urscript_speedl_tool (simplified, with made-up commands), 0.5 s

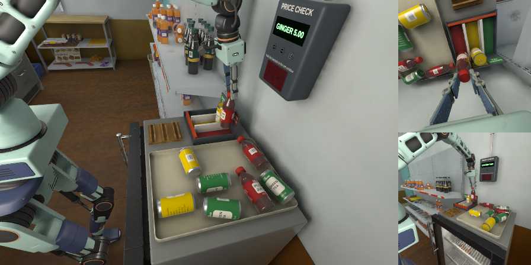R 136 314 620, 23 97 8, -30 -1 96, 29. Base. Camera 536, 3 64 77, 100 -5 0

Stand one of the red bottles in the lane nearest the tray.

speedl(in_tool([0.004, -0.001, 0.064, 0.01, -0.01, 0.02]), a=5)
rq_move(212)
set_base([0.000, 0.000, 0.000])
